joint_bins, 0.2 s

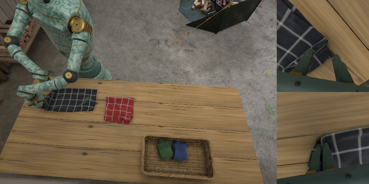R joints 81 -9 -108 69 103 -84 74, 419 97 802, 1 -1 -100, -54 84 -1, 3. L joints 67 20 -69 68 93 -106 -44, 560 143 826, 1 0 -100, 86 -51 1, 45. Torso joints 328. Base. Camera 597 979 1900, -41 -24 -88, -52 85 1

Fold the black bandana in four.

128 128 128 128 128 128 128 3 127 129 129 129 128 127 101 105 128 128 128 128
